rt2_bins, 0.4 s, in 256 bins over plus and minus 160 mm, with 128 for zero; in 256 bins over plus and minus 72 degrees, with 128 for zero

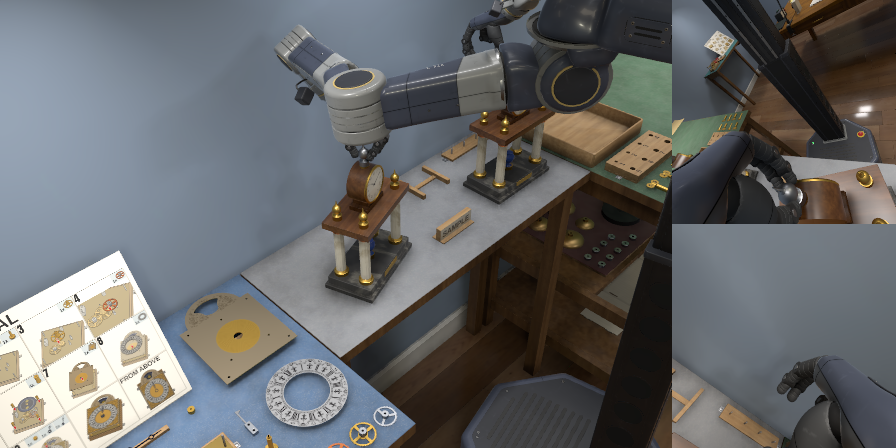R 447 -280 1134, 0 0 -100, 98 -18 0, 56, tips 15 11 125, 24 82 125, 6 82 125, -10 40 66, -22 39 59. L 464 190 1132, 0 0 -100, 89 46 0, 15, tips 16 -31 124, 24 -61 125, 6 -61 125, -10 -42 56, -22 -42 51. Base. Camera -210 1108 1889, 49 -60 -63, -80 -59 -7

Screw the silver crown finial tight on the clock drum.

0 128 128 128 128 128 128 104 128 128 128 128 128 128 128 128 128 128 128 128 128 128 128 128 128 129 128 127 167 205 127 140 131 129 120 129 128 121 130 128 128 128 128 128 128 128 128 128
